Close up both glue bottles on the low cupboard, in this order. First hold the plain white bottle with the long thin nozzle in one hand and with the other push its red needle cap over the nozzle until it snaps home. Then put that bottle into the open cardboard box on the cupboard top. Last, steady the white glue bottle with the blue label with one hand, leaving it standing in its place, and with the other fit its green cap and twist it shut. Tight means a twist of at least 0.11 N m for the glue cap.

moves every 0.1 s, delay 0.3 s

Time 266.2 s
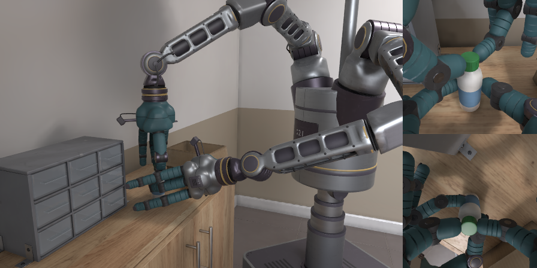C513 R464585496500600500472500596021t500473708i537625732m500522710r463624732e558448531 L467597495415531543546500589035t500533731i537364728m500470734r463375732e637522426

R500500502500494500500t500498500m500501500
R500500502500479500500t500498500m500501500
R500499501499463501500t500497500m500502500
R500498501499455500500t500494500i500516492m500506500r500517492
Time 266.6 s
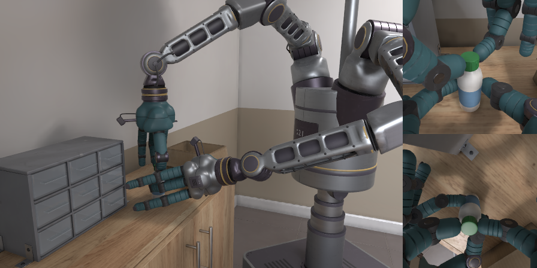C513 R464585496501600500468500595024t500472708i537625732m500524710r463624732e558448532 L467597495415531543545500589035t500533731i537364728m500470734r463375732e637522426

R500498501500454500500t500496500i500525486m500506500r500527485
R499498501500455500500t500498500i500526485r500526485
R500498501500458500500i500521485m500501500r500521485
R500498502500474500500i500515488r500515488
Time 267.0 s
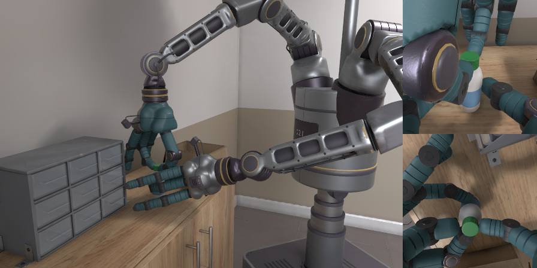C513 R464586496500600499423500564032t500468708i537633728m500528710r463633728e556445534 L467597495415531543545500589035t500533731i537364728m500470734r463375732e636522426

Ri500510491
R502498501r500506495
Ri500503497
hold
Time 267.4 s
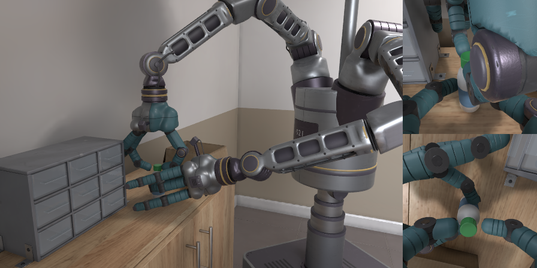C513 R463586496500600500402500519036t500467707i537659711m500531710r463660710e552443538 L467597495415531543545500589035t500533731i537364728m500470734r463375732e636522426

hold
Rt500505500m500495500
R501498502500502500500t500511500m500489500
R501498502500503500500t500501500i500499501m500498499
R501498501500503500500t500502499i500495505m500496498r500494505
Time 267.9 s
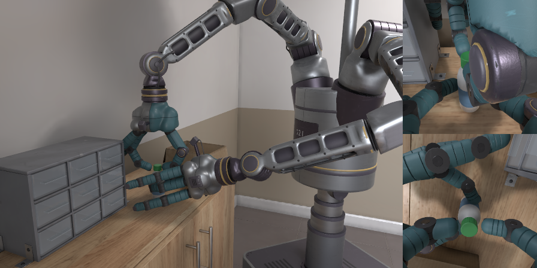C513 R464586495500600500402500521036t500467707i537664707m500531710r463664707e552443538 L467597495415531543545500589035t500533731i537364728m500470734r463375732e636522426

R500498501500502500500t500503497i500491508m500493495r500490508
R500498501500505500500t500506497i500490508m500490495r500490508
R500498502500520500500i500490508r500490508
R501497502500536500500t500507498i500490508m500491497r500490507
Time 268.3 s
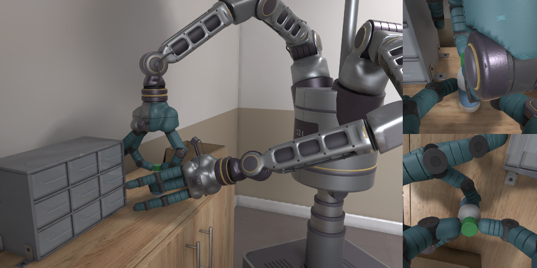C513 R464586496500600500403500524026t500471708i537663708m500526710r463663708e553443537 L467597495415531543545500589035t500533731i537364728m500470734r463375732e636522426

R502497502499544500500i500489507r500489507
R502498502500545501500i500489507m500490496r500489507
R501498502500544501500t500507497i500489507m500489496r500489507
R501498501500541500500i500489506r500489506
